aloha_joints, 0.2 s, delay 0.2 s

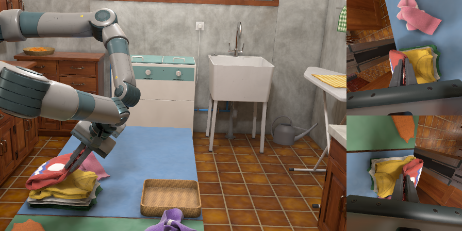R joints 81 34 -106 96 -61 77 -29, 454 -126 931, -58 21 -78, -80 5 60, 8. L joints 96 4 -130 82 -40 72 140, 463 6 937, -61 4 -79, 79 -5 -61, 7. Torso joints 809. Base. Camera 776 -1295 1476, 0 96 -30, 100 1 3
[1.676, 0.064, -2.277, 1.436, -0.696, 1.250, 2.446, 0.06, 1.417, 0.589, -1.855, 1.678, -1.066, 1.346, -0.512, 0.06, 0.809, 0.000, 0.000, 0.000]

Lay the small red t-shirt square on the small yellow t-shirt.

[1.491, 0.029, -2.223, 1.172, -0.762, 1.401, 2.352, 0.05, 1.325, 0.511, -1.870, 1.451, -1.024, 1.390, -0.644, 0.03, 0.810, 0.000, 0.000, 0.000]
